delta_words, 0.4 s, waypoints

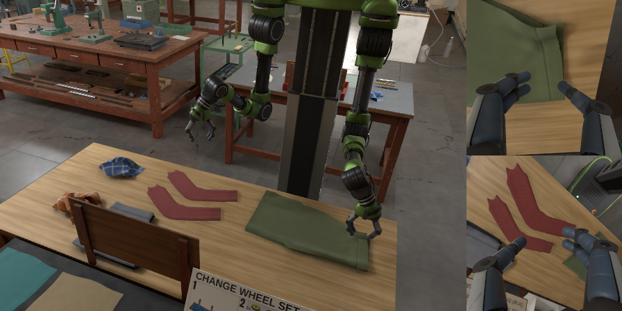R -116 764 1364, 0 100 0, 94 0 35, 56, tips 0 -37 146, 12 36 146, -12 36 147. L 503 941 983, 0 100 0, 83 0 -56, 42, tips 0 30 145, 12 -29 146, -12 -29 146. Base. Camera 1832, 2 53 85, 100 -3 0

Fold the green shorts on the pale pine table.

R right 0 open 1t500499499i500501500m500500500 L right 12 down 3 near 12 ccw 2t500500500i500500500m500500500 B500500500
